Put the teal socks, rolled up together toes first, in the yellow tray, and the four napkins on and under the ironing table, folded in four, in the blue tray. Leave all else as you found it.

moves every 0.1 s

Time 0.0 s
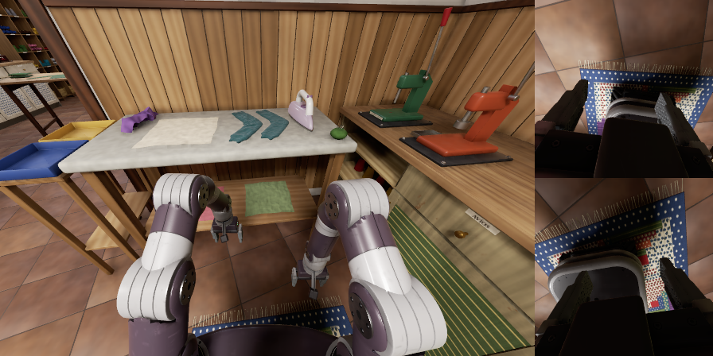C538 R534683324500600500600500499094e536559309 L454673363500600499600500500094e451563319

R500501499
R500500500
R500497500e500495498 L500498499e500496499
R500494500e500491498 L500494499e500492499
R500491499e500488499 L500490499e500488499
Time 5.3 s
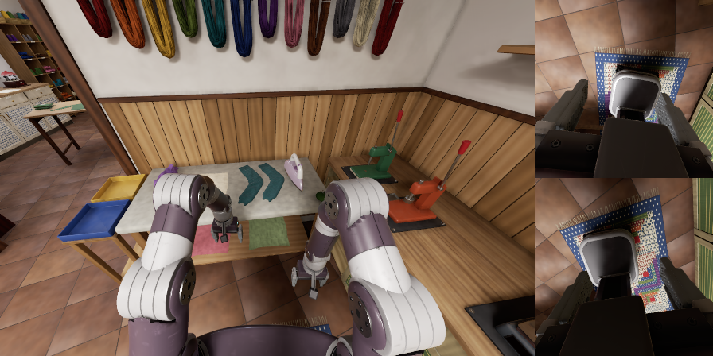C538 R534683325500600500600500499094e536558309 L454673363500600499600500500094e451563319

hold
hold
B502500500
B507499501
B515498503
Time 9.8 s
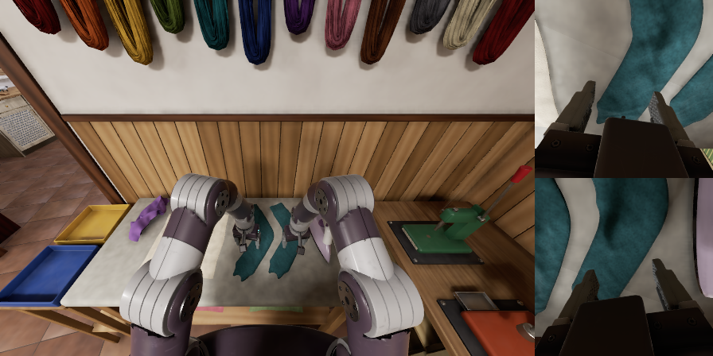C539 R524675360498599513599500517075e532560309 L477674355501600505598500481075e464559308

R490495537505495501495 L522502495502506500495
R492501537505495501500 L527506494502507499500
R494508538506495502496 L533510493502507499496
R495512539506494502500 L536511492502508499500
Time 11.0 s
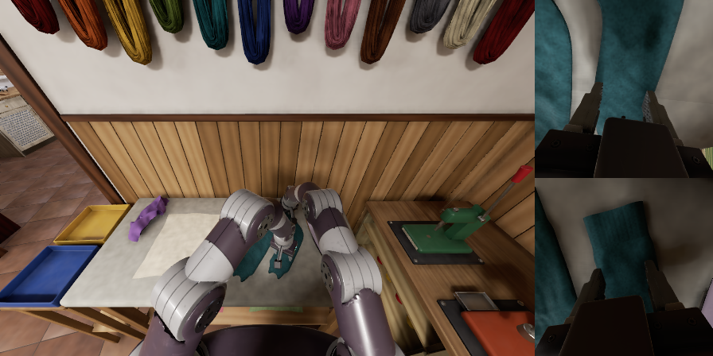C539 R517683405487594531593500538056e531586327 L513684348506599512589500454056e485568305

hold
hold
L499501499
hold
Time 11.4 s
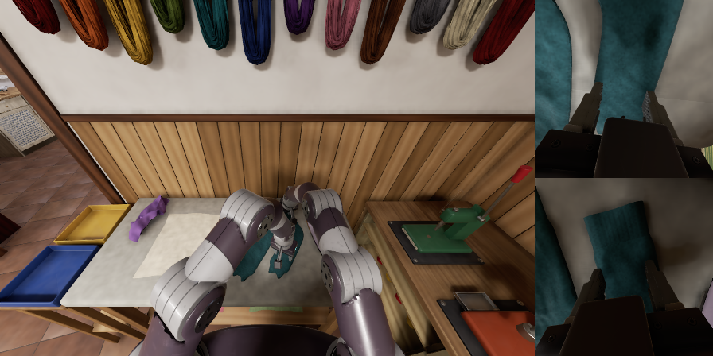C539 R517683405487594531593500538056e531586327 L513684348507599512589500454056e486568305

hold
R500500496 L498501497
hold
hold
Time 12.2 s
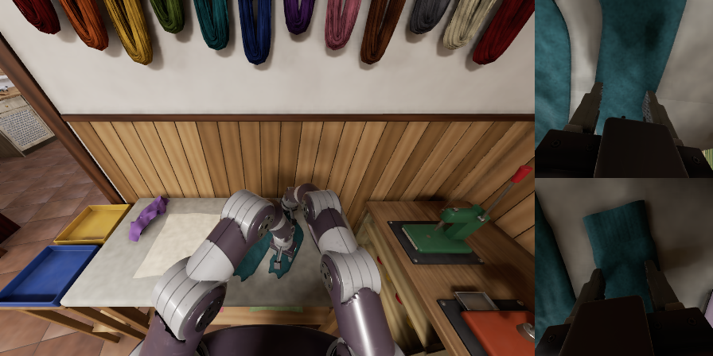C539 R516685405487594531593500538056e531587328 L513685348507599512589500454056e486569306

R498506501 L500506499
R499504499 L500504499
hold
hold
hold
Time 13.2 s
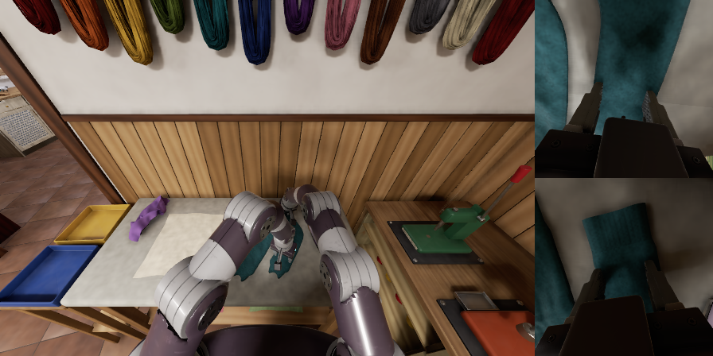C538 R516686407487594532592500538056e531589329 L513687349506599513589500454056e487571307

L500503499
hold
R499503498
hold
hold
hold
R499502497
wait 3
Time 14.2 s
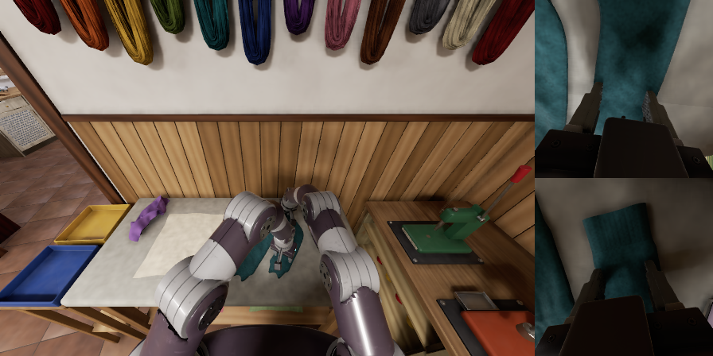C538 R516686407487594532592500538056e531589329 L513687349506599512589500454056e487571307

R500502498500500500495 L499503499501500500495
hold
R499503497500500500495 L499503499500500500495
hold
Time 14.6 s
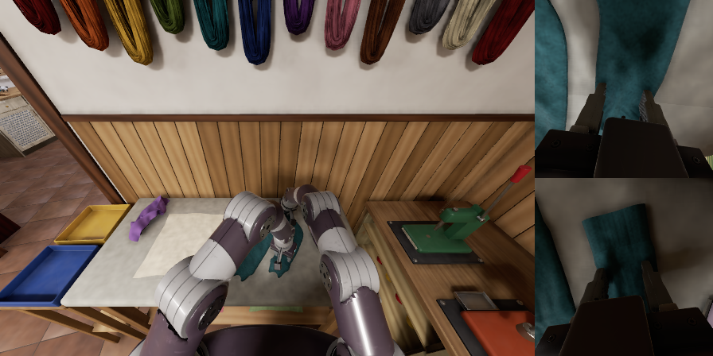C538 R516686407487594532592499538047e531589329 L513687349506599512588500453047e487571307

hold
hold
R499503497499500501495 L499502498501500500495
hold
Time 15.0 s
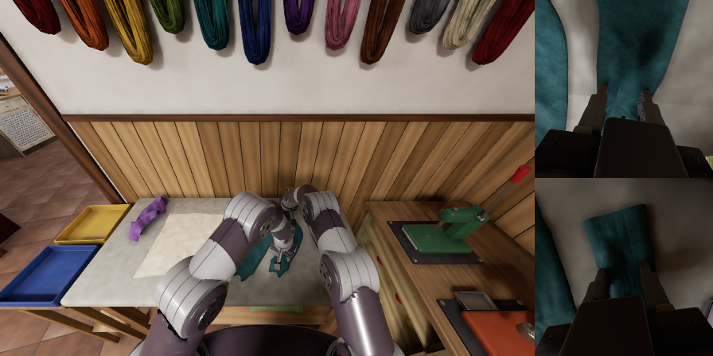C538 R516686407487594532592500538043e531589329 L513687349507599513589500453042e487571307

R499503497500500500496 L499503498500500500496
hold
R499502497 L499503499
hold
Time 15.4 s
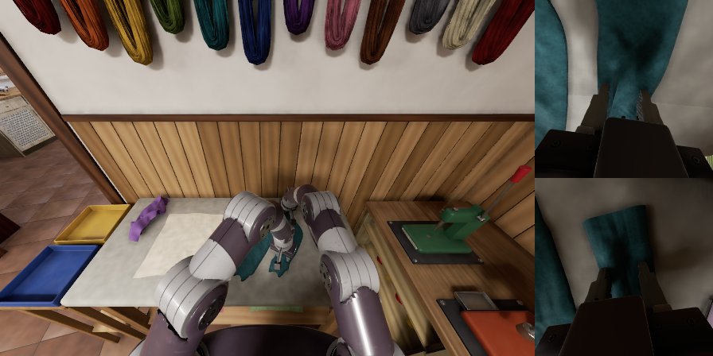C538 R516686407487594532592499538039e531589329 L513687349507599512588500453039e487571307

R499503497500501501495 L499503498500500500495
hold
R499503497499500500496 L499503498501500501496
hold
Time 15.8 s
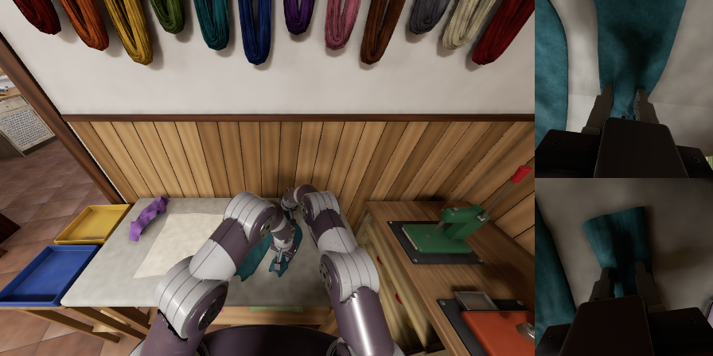C538 R516686407487594532593500538031e531589329 L513687349506599513588501453031e487571307

L500503498500500500500
hold
R500503497500500501495 L499503498500500500495
hold
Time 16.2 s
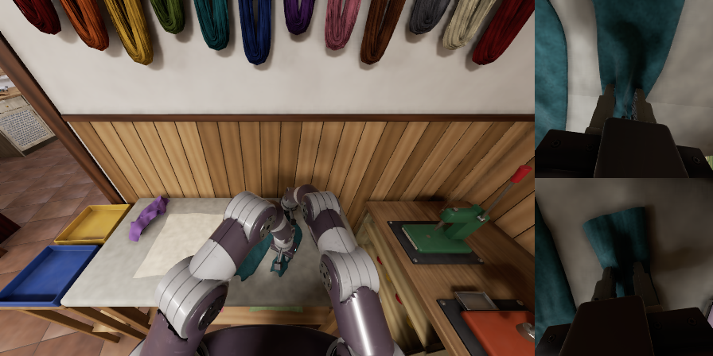C538 R516686407487594532592500538027e531590329 L513687349507599513588500453026e487571307

R499503497500500500496 L499503498500500500496
hold
R499503496
hold
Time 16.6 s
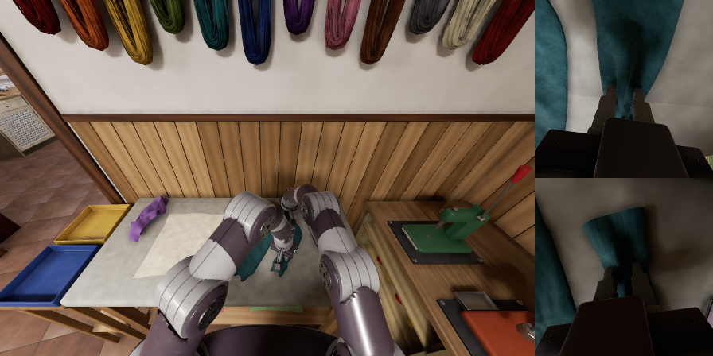C538 R516686407487594532592499538023e531589329 L513687349507599512588500453023e487571307

R499503497500500501495 L499503498500500500495
hold
R500503496499500500495 L499503498500500501496
hold
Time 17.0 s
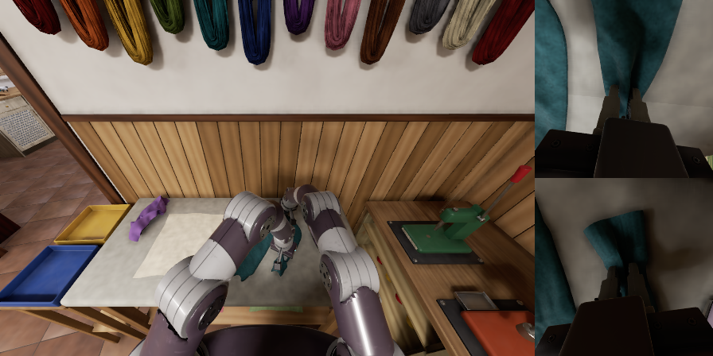C538 R516686407487594532592500538015e531589329 L513687349506599512588500453016e487571307

R499503497
hold
R499503496500500500495 L499503499501500500495
hold
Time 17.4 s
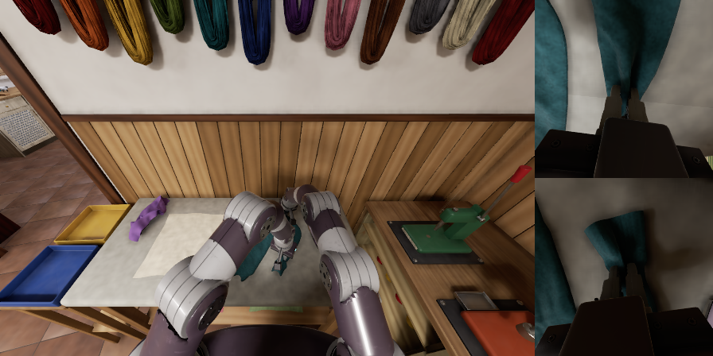C538 R516686407487594532592500538011e531589329 L513687349506599513588501453011e487571307

R499503497500500500497 L499503498500500500497
hold
hold
hold
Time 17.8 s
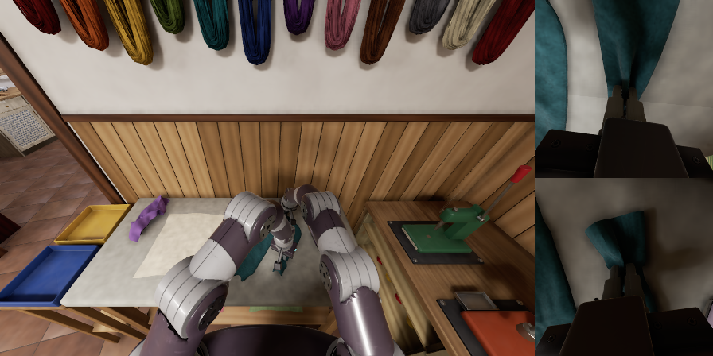C538 R516686407487594532592499538008e531589329 L513687349506599512588500453008e487571307

R500503497500500501497 L499503498500500500497
hold
hold
hold
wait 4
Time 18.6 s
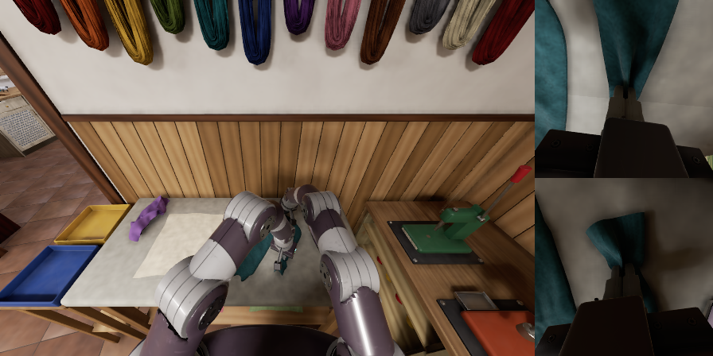C538 R516686407486594532592500538005e531589329 L513687349507599512588500453004e487571307

R498493497 L497494498
R497484497499501499500 L496484498
R496477497 L496478498
R495476496 L495477497500499501500
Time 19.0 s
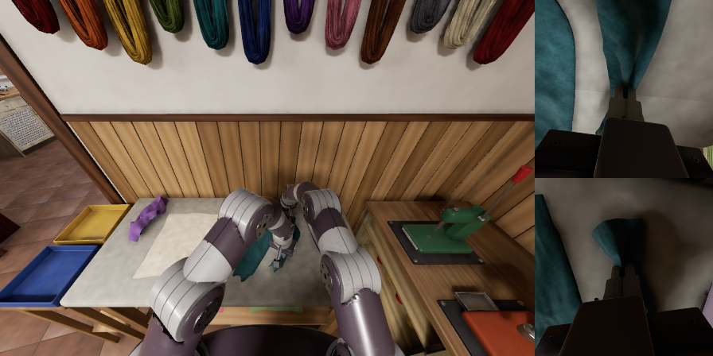C539 R515680406488594532593500537005e531585327 L512682348507599512588500453004e485567304

R489481496 L489481496
R481485496 L481486496
R477488496 L477488497
R476488496 L475489497
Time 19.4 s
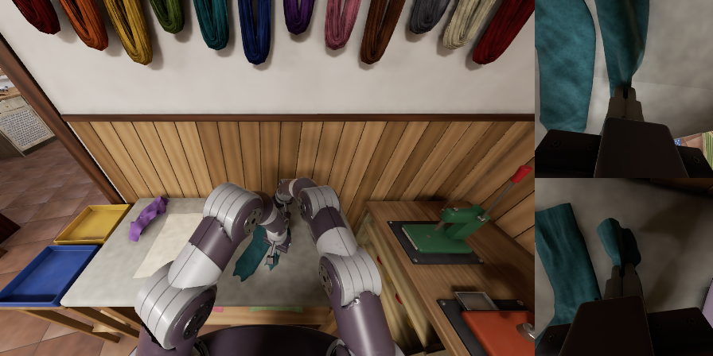C539 R508673406488594532593500537005e527581325 L505674348506599512589500454004e479560302

R476493495 L476494496
R477498495 L477499496
R477502495 L477501496
R478502495 L477501497
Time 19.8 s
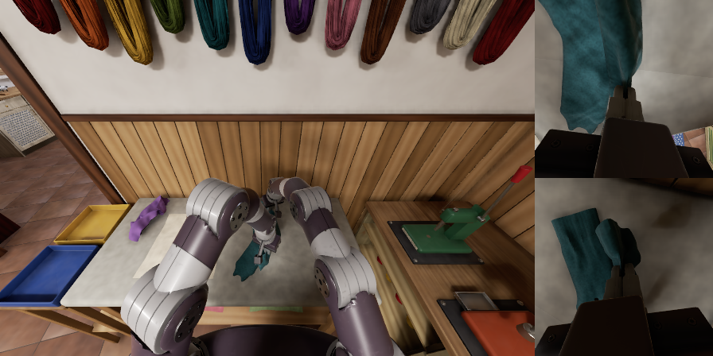C539 R498671405488594531593500537005e522582324 L495672347506599512589500454004e473557301

R478501495 L477501496
R477500495 L476502496
R478501495 L477501497
R479503495 L478502496
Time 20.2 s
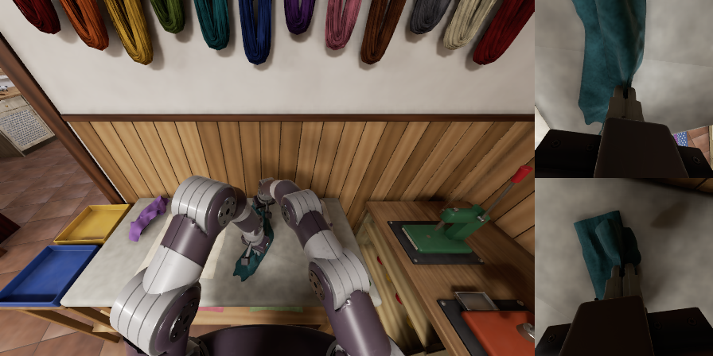C539 R489671404488594531593500537005e517585323 L487673346506599512589500454004e468555301

R483505496 L482505497
R488509496 L486509497
R491510496 L488511498
R491510496 L490510498
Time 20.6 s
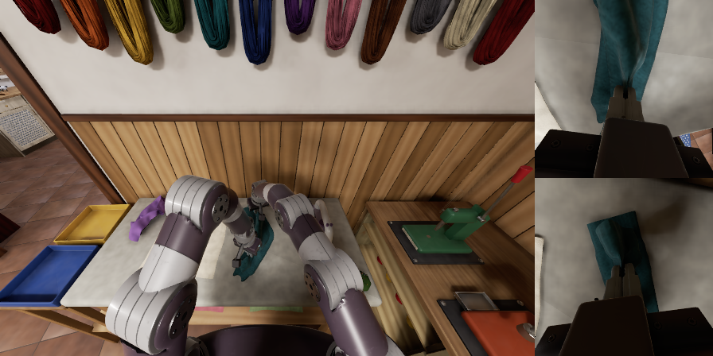C539 R482674403488594531593500537005e513589324 L479676345506599512589500453004e465556303

R495506496 L493507498
hold
hold
R502499497500500500500
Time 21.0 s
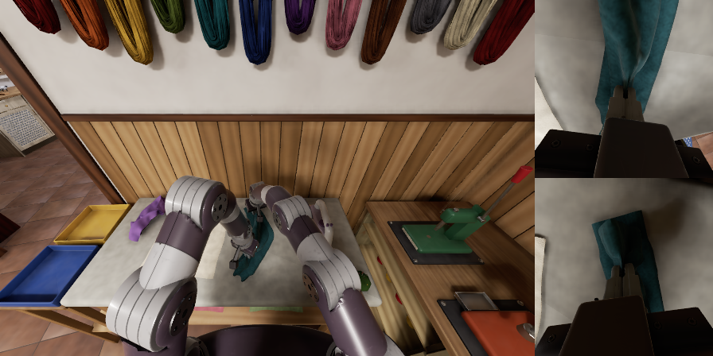C539 R480676403487594531593500538005e512590324 L477678345506599512589500454004e464557304

hold
hold
hold
hold
L502500498
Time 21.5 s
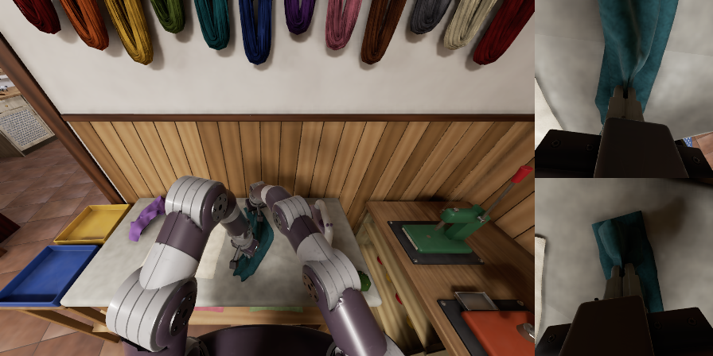C539 R480676403487594531593500538005e512590324 L477678345506599512589500454004e464557304

hold
L502500498
L501500498
hold
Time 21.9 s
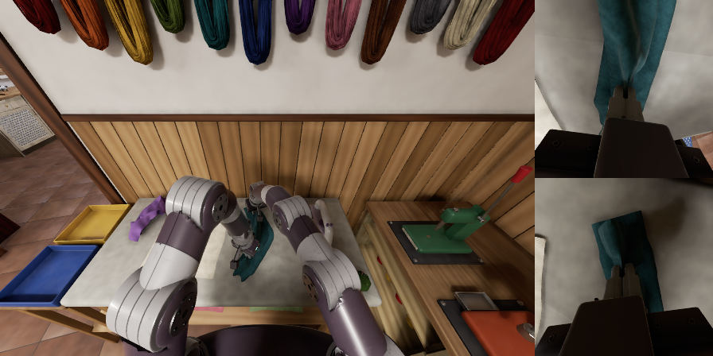C539 R480676403487594531593500538005e512590324 L477677345506599512589500454004e464557304

hold
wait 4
R502506496 L501507499
R502513496 L502513499
R502515497 L503516499
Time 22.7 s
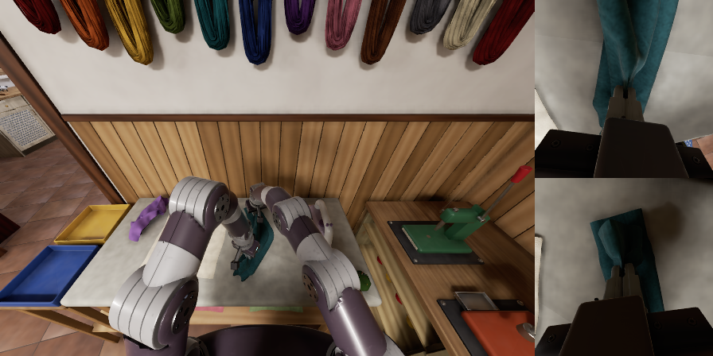C538 R480678403488594531593500538005e512592324 L477680345506599512589500454004e465559306

R503514497501500501500 L503515499
R502511497 L501511499
R502507496 L501507499501500499500
R501506496 L500506498
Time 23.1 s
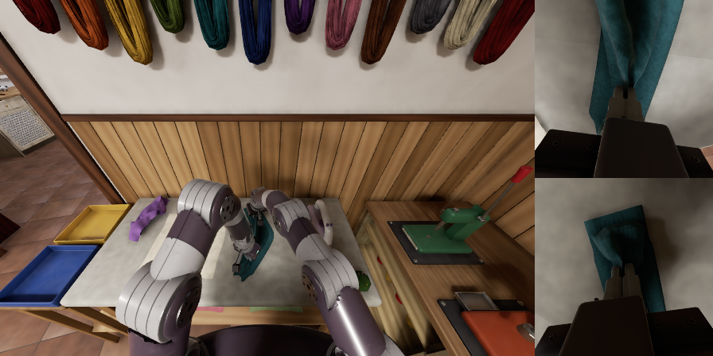C539 R481683403487594532593500538005e512595325 L478685346507599512589500454004e466563308

R501505496 L500506498
R502504496
R502502497
hold
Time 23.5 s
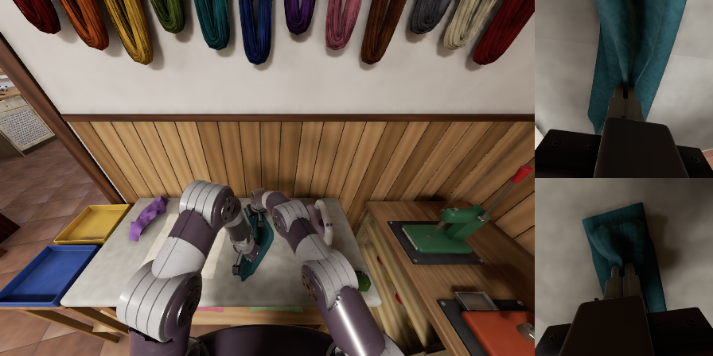C539 R481685403487594532593500538005e512596325 L478686346507599513589500454004e466564309

hold
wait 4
L501502498
hold
hold
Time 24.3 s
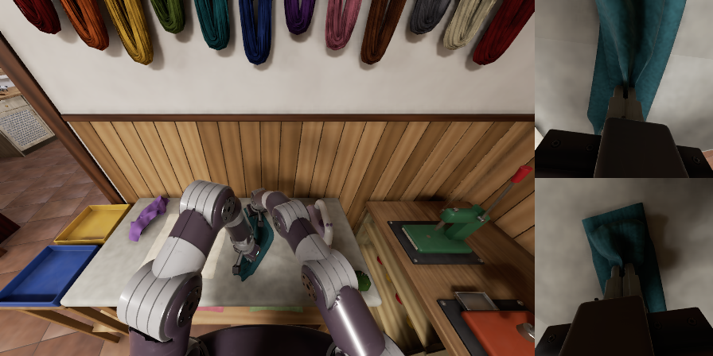C539 R481685404487594532593500538005e512596325 L478687346507599513589500454004e466564309

R501500497500500500510 L500500499500500500510
R501500497500500500505 L500500499500500500506
hold
R501500496501500500497 L501501498500500500496
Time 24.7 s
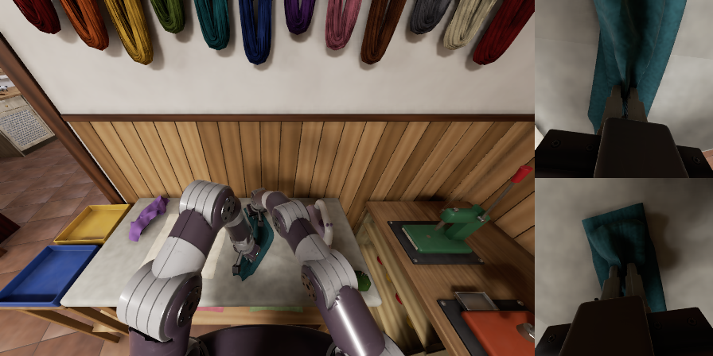C539 R481685404487594531593500538010e512596325 L478686346507599513589500454010e466564309

hold
R502500496500500500503
R502500497500500500512 L500500498500500500511
R501501497
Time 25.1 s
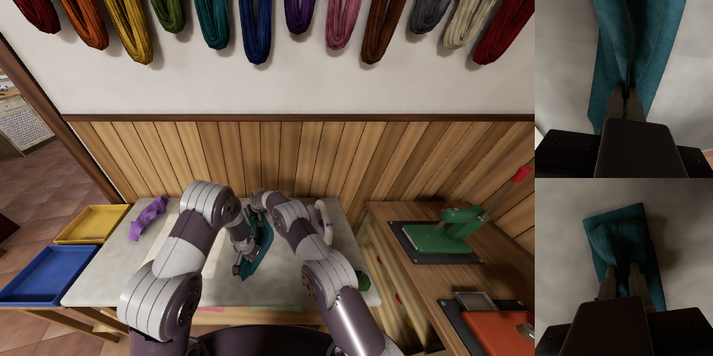C539 R481685403487594532592500538018e512596325 L478686345507599513589500454017e466564309

L500501499
hold
R502500497500500500510 L501501499500500500510
hold
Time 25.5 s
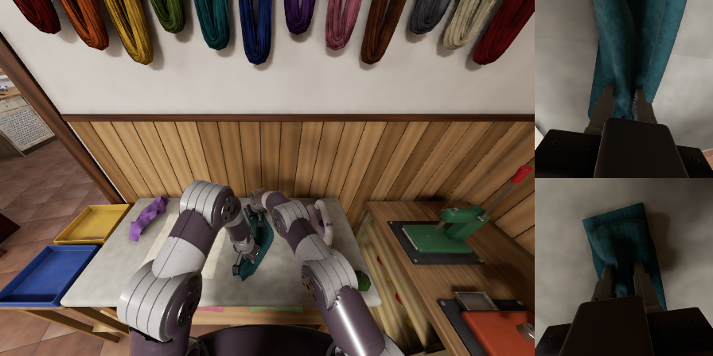C539 R481685404487594532592500538028e512596325 L478687346507599512589500454028e466564309

R501501497500500500509 L501501498500500500509
hold
R501500496500501500510 L500501498500500500509
L500501499
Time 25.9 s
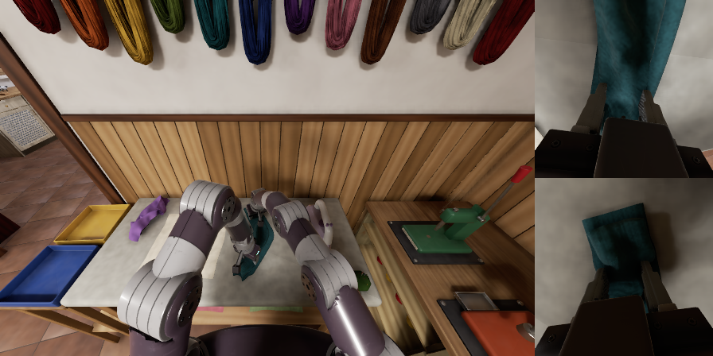C539 R481685404487594531593500538047e512596325 L478687346507599512589500454046e466564309

R502501497500500500509 L500501499501500500510
hold
L501501498500500500500
hold
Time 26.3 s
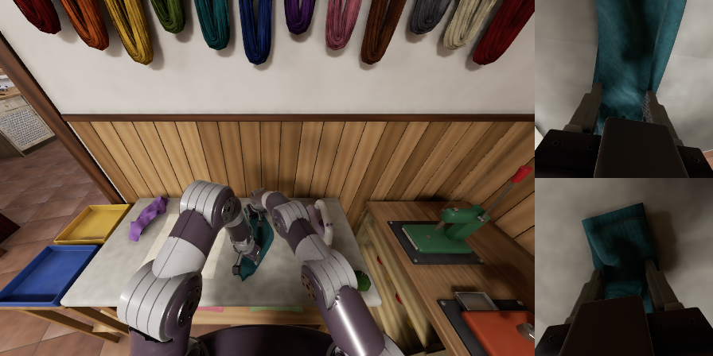C538 R481685404487594531593500538056e512597326 L478687346507599513589500454056e466564309

hold
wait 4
R502500496501500499509 L500501499500500500508
R502500496501500499517 L500501499500500501516
hold
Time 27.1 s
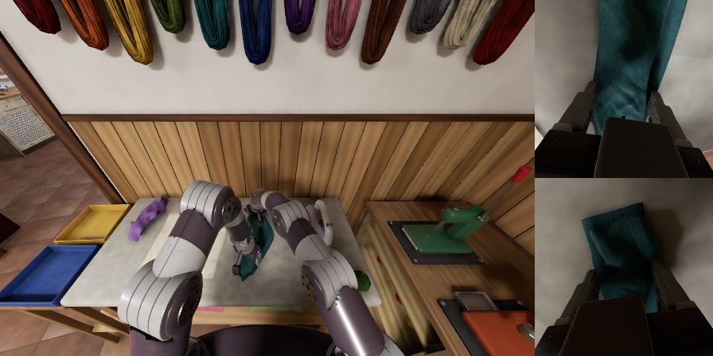C539 R481685404488594532593499538072e512596325 L478687346507599512589500454071e466564309

R501499497500500500508 L501500498500500500508
R501494497 L501495498
R501488496 L500489498
R503483493 L499483498
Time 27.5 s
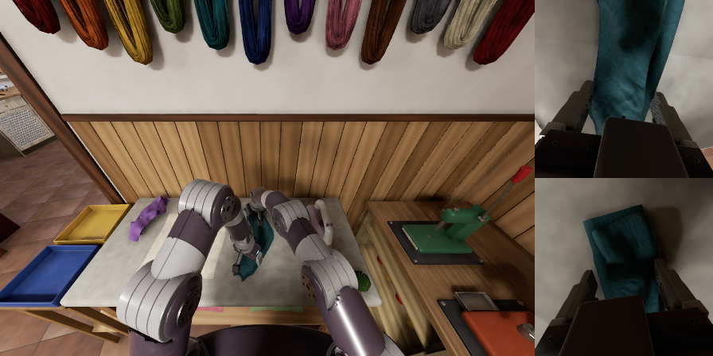C539 R481683403488594532593499538080e512595325 L478684345506599512589500454080e466562308

R505480489 L498480497
R506478488 L498478497
R507479487 L496480496
R515487481498503500500 L489486495499500501500
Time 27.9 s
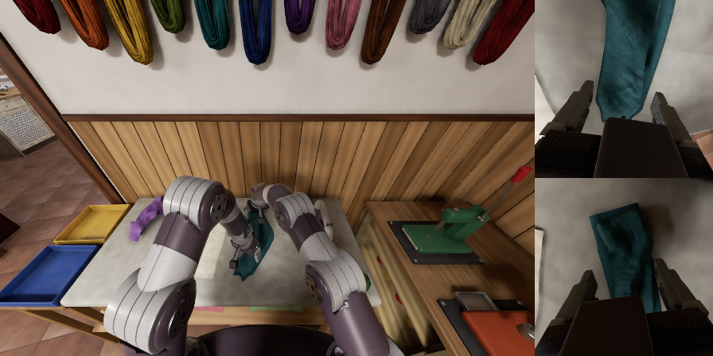C539 R482675401487594532593499538080e513584322 L477676345507599513589500453080e463556303

R523495473496506499500 L481494493498500501500
R527498468495507499500 L477497492498500501500
R528498467495508499500 L475498492497500502500
R528498467495508499500 L476497492
